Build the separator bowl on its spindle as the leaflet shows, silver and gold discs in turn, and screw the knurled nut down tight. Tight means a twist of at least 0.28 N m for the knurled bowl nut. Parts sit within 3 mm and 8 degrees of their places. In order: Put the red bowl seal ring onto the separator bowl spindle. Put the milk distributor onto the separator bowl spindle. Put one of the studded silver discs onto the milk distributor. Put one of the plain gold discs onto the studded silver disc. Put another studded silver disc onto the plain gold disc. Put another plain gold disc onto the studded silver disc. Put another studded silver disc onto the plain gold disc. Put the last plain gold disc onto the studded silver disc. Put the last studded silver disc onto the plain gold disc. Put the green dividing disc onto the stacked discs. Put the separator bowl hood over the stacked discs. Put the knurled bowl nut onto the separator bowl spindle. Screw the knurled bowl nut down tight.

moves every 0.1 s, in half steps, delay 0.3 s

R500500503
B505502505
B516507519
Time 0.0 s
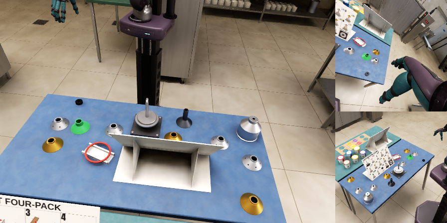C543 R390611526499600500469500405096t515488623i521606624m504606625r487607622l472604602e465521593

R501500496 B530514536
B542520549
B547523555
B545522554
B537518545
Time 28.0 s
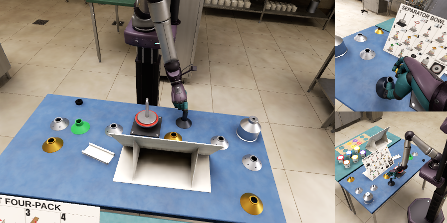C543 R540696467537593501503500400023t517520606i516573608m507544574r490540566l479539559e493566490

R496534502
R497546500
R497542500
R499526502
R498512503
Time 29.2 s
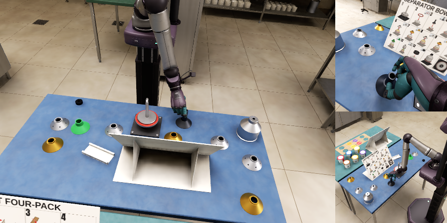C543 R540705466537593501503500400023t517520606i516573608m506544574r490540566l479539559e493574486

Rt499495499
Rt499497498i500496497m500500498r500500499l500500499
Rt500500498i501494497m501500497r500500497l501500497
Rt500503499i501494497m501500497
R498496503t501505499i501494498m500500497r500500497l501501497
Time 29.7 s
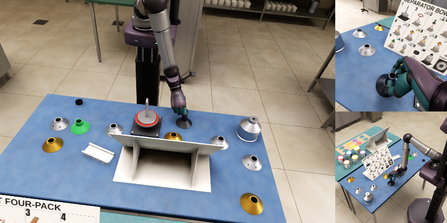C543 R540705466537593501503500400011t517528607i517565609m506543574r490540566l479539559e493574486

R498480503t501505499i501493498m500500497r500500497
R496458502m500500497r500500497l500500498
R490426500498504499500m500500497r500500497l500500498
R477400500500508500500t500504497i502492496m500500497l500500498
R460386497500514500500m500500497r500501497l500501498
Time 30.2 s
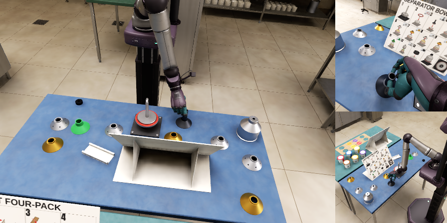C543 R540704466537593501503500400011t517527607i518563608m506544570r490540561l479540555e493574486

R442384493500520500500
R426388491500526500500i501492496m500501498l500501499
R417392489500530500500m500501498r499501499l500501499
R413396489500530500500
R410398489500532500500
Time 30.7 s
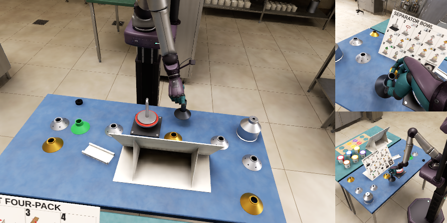C543 R534685465537593498496500400011t518528607i518563609m507544565r491541557l479540552e489554498

R406402488500530500500t499503497r500502499
R401408487500530500500
R393430486500526500500
R387452483500524500500
R391478484500516500500
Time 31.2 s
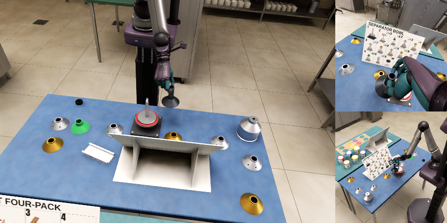C543 R513661462536593489471500404011t518528607i518563609m507545563r490543556l478541551e481531524

R409492488500510500500
R439498494
hold
hold
hold
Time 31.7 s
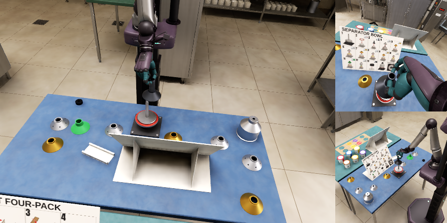C543 R493653458534593484459500409011t517528607i518563609m507545563r490543556l478541551e474528531

hold
R497522500497500500500
R497546500
R497562500497500500500
R497560500
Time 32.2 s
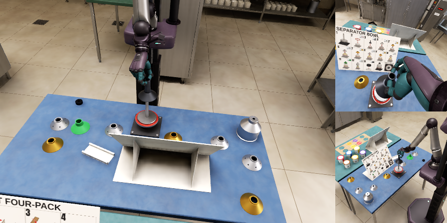C543 R489653458534593484458500409011t517528607i518563609m507545563r490543556l478541551e471528531

R498556503
R499552504
R499552504
R498558503
R498570503
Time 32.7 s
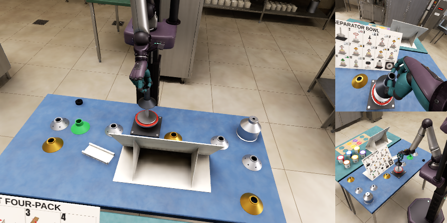C543 R489665457534593483458498409011t517528607i518563609m507545563r490543556l478541551e468536518

R498578503
R498572503
R499556502
R499532504499500502500
hold
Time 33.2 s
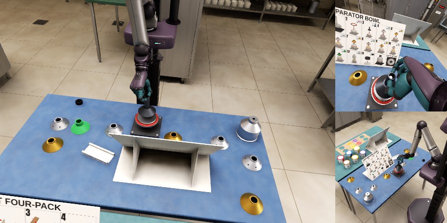C543 R489679457534593483458498409011t517528607i518563609m507545563r490543556l478541551e465548503

hold
R499498502
hold
R499500502t499502499i501493497
Rt500501499i501498499
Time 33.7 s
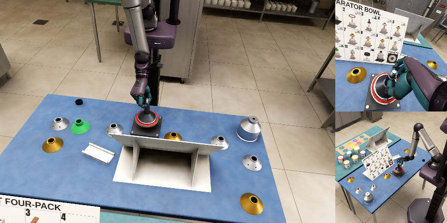C543 R489687457533593482458498409011t517528607i518563609m507545563r490543556l478541551e464555497

Rt500499500i500501500
Rt500497500i500503500
R499498502t499494501i499505500
Rt497487502i498514499m500499505r500498503l500500503
Rt498491500i498511499m500500506r500499503l500499503
Rt500496499m500500506r500498506l501498506
Rt501501498i500501499m500500506r500499504
Rr500500502l500500503
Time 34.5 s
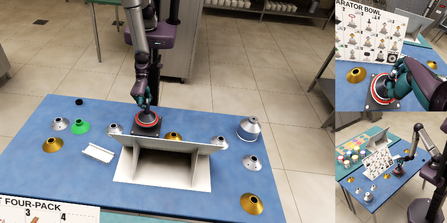C543 R489687457533593482458498409022t516520608i517571609m507544564r490543557l478541552e464555497

R499494502m500500503r500500502l500500502
R499470502r500500502
R498442503r500500502
R492424501r500500502l500500501
R483424499
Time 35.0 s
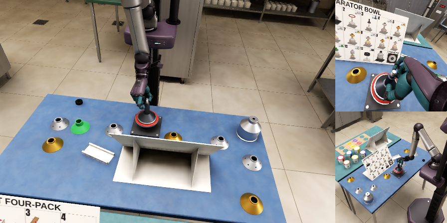C543 R489687457533593482458498409029t516517607i516577607m507544573r490541563l478540558e464555497

R456448491501504498500r500499501
R431480485501508498500r500499501
R409518481501514498500
R399546478501518498500
R397566479500522500500
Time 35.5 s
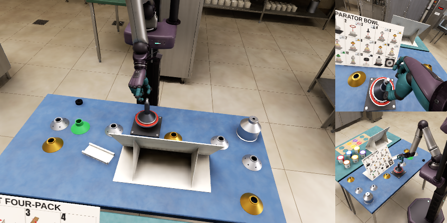C543 R486674456533593482457498410029t516517607i516577607m507544574r490541565l478539559e464543509

R400578479500524500500
R403586481500526500500
R408590482500526500500
R419594483500524500500
R433598486502520501500
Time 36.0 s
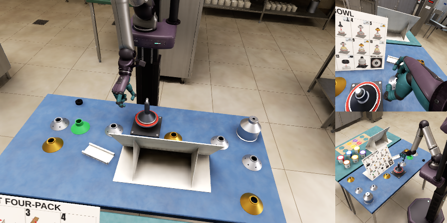C543 R466683451531593479446499416029t516517607i516577607m507544574r490540566l478539560e452552504

R455592490502514501500
R472578496
R489550501500504500500
hold
hold
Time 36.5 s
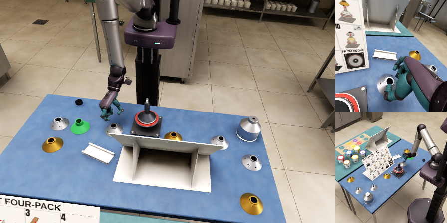C543 R449704447528593475433500426029t516517607i516577607m507544574r490540566l478539560e442571494

hold
R502516501
R502532501
R500538503
R500532503
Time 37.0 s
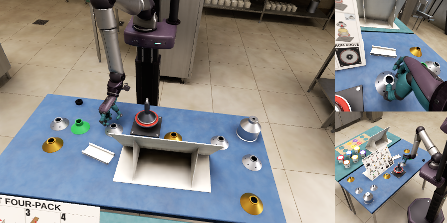C543 R448711447528593474431500427029t516517607i516577607m507544574r490540566l478539560e441577492

R500520503
hold
hold
hold
Rt501505500i501494500
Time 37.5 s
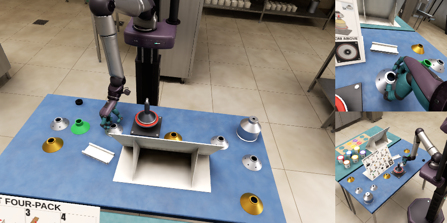C543 R448717447528593474431500427029t516517607i516577607m507544574r490540566l478539560e440584490

Rt501512500i501488501
R502498501i501489500
Rt500501499i500500499r500500499
R502500501t500501498i500499498m500500498r500500498l501500498
Rm500500497r500500497
Rt500503499i500497499m500500497r500500497l501500497
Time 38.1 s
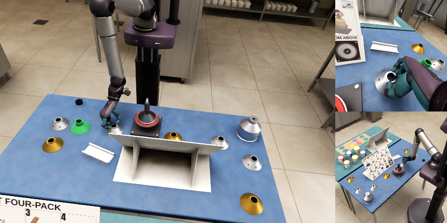C543 R448717447527593474431500427017t517524607i517569609m507544574r490540566l478539560e440584490

Rt501505499i501496499m500500497r500500497
Ri501495499m500500497r500500497l500500498
Rt501506499i501494499m500500497r500500497l500500498
R500496500m500500497r500500497l500501498
R500482503i501494498m500500497r500501497l501501498
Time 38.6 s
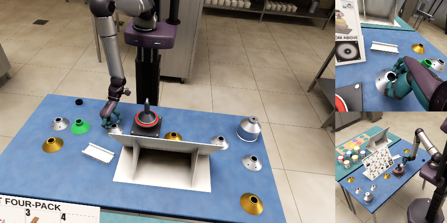C543 R448718447528593474431500427017t517524606i517570607m507544570r490540562l479539556e440584489

R500460503m500500497l500501498
R506432505500498500500
R515410507500494500500t500507498i501493498m500501498r499501499l500501498
R528394509500490500500
R539386512500486500500t500506498i501494498r500501499l500501499
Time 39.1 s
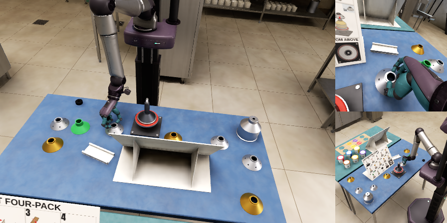C543 R448715447527593474431500427017t517524607i517569608m507544565r491541558l479541553e441581490

R552388515500482500500i501495498r500501499
R561390516500478500500r500501499
R568394517500476500500t500507497i501494497r500501499
R569396518500476500500
R575402520500478497500
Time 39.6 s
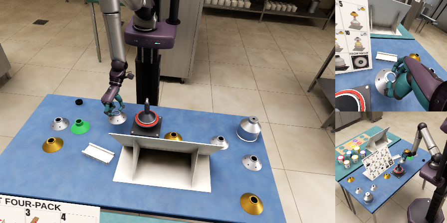C543 R454693448529593476437500422018t517524607i517569608m507545563r490542557l478542551e446560499

R583410523500480497500
R593434526501482498500
R600458527500484500500t500506498i500494498m500500499
R595480525500488500500t500505498i500495498
R578492520t499503499i500497499m500500501r500500501
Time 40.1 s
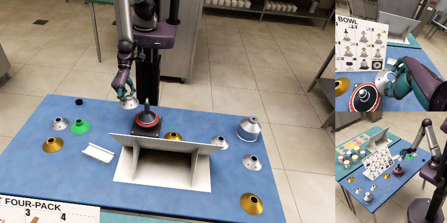C543 R470671452533593481451500413018t517524607i518569608m507545563r490543556l478542551e456541514

R547498514m500499502r500500502l501499501
R521500509t500503499m500499503l501499502
Rr500499502
hold
hold
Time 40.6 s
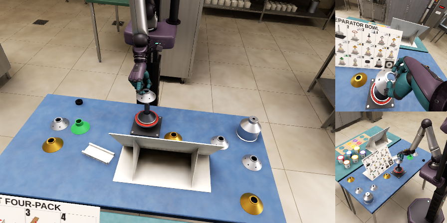C543 R489666457534593484458500409017t517524607i517569608m507545564r490542557l478542551e468536517

R499526502
R498552503500498500500
R496578502
R496586502
R498584503
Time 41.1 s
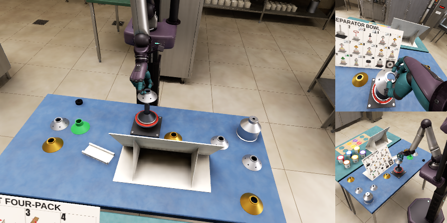C543 R490667457534593484458500409017t517524607i517569608m507544566r490542559l479541553e469537516

R499576504
R499576504
R500578503
R499572502
R499558502
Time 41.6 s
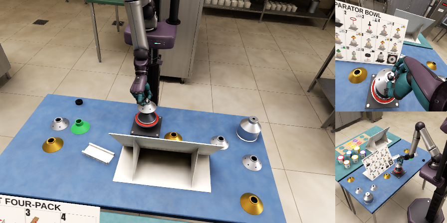C543 R489684457534593485459500409017t517524607i517569608m507544566r490542559l479541553e465552500

R499534502
hold
R499504504
R499502504t500504499i501496499m500500501
hold
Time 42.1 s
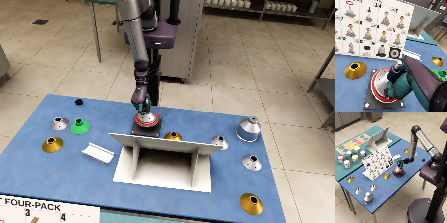C543 R489699457534593484459500409017t517524607i517569608m507544566r490542559l479541553e463566490

Rt500503499i501497499
Rt500501500i500499500m500500499
Rt500499500i500501500
Rt499496500i499503500
Rt499494501i499506500
Rt499494500i499507500m500500504r500500502l500499502
R499498502m500500506
Rm500500506
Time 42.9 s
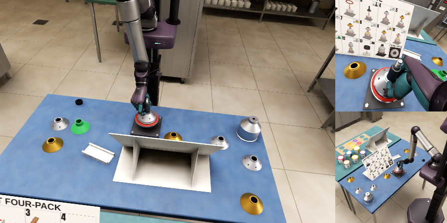C543 R489699457534593484459500409019t517523606i517570607m507544565r490542559l479541553e463567489

R499494502m500500505r500500502l500500502
R499470502
R499440502m499500504r500500502
R499408502r499500502l500500502
R502388501
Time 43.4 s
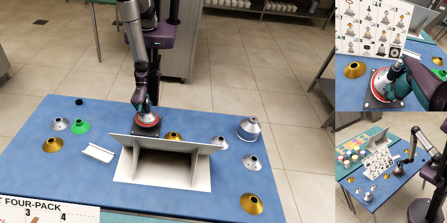C543 R489699457534593484458500409028t516517606i516577607m507544572r490541561l479540555e463567489

R506390499500496500500r500500502
R514404495500494500500m500500499l500500501
R533438483500492500500r500499501
R554472469500490500500m501500498r500499501
R575512454500486500500l501499501
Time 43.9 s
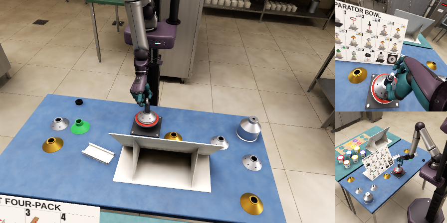C543 R490681457534593484459500409028t516517606i516577607m506544576r490541564l478540558e466548503

R586542450500482500500
R587566449500480500500
R585580452500480500500
R580588455500480500500
R579590457498482499500
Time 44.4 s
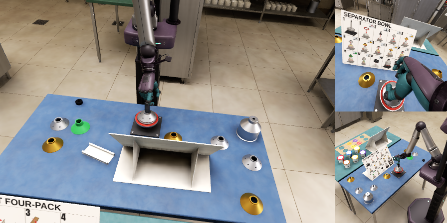C543 R502676450535593488467500406028t516517606i516577607m507544574r490540566l479539559e473546504

R569596462498484499500
R557598468498486499500
R536592480
R520578490
R507550498
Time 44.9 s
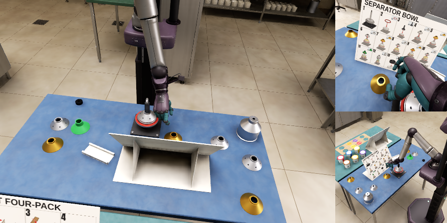C543 R520695440537593493481500402028t516517606i516577607m507544574r490540566l479539560e481565489

hold
hold
R499500502500498500500
hold
R499498502
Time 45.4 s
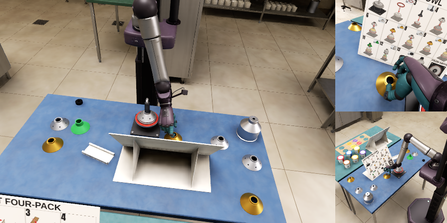C543 R525710437537593494485500401028t516517606i516577607m507544574r490540566l479539560e484580482

R498500503
R496514502
R496530502
R496536502
R498532503
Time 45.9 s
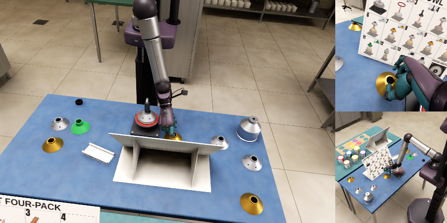C543 R525711437537593495486500401028t516517606i516577607m507544574r490540566l479539560e484581482

R498520503
hold
hold
hold
Rt500505500i500494500
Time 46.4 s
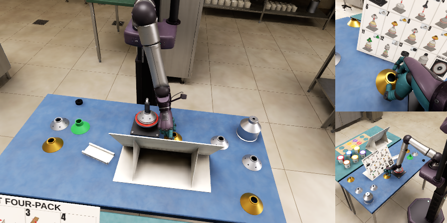C543 R525717437537593495486500401028t516517606i516577607m507544574r490540566l479539560e483587480

Rt501512500i501488501
Ri501489501
Rt500500499i500500499
Rt500501498i500499497m500500497r500500498l500500498
Rt500502498r500500497
Rt501504499i501496499m500500497r500500497l501500497
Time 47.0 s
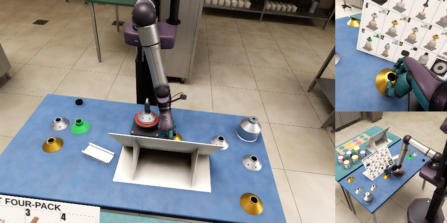C543 R525717437537593495486500401017t516524607i517569609m507544574r490540566l479539560e483587480

R496496502t501506499i501495500m500500497r500500497
R496480502i501494499m500500497r500500497l501501498
R496460502t501507498m500500497r500500497l500500498
R495432504500502500500i501494498m500500497r500500497l500500498
R488410509500506500500m500500497l500500498
